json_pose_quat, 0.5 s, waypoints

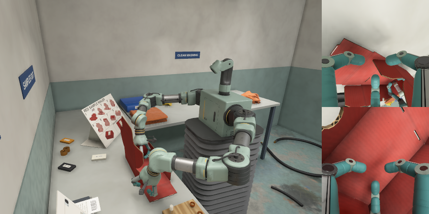R 523 -24 27, 3 34 -94, 92 36 16, 39, tips 0 -27 133, 24 14 132, -24 14 132. L 557 216 47, 15 -46 -88, 97 -9 21, 44, tips 0 30 132, 26 -15 133, -26 -15 133. Base. Camera 719 945 701, -29 -90 -33, -95 30 2
{"right": {"position": [0.523, -0.024, 0.027], "rotation": [0.081, -0.546, -0.820, -0.151], "gripper": 0.039, "thumb": [0.000, -0.027, 0.133], "index": [0.024, 0.014, 0.132], "middle": [-0.024, 0.014, 0.132]}, "left": {"position": [0.557, 0.216, 0.047], "rotation": [0.228, 0.733, 0.633, -0.097], "gripper": 0.044, "thumb": [0.000, 0.030, 0.132], "index": [0.026, -0.015, 0.133], "middle": [-0.026, -0.015, 0.133]}, "base": [0.000, 0.000, 0.000]}

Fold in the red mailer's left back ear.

{"right": {"position": [0.518, -0.023, -0.009], "rotation": [0.079, -0.537, -0.826, -0.151], "thumb": [0.000, -0.028, 0.132]}, "left": {"position": [0.532, 0.171, 0.040], "rotation": [0.228, 0.735, 0.631, -0.097], "index": [0.026, -0.016, 0.133]}}
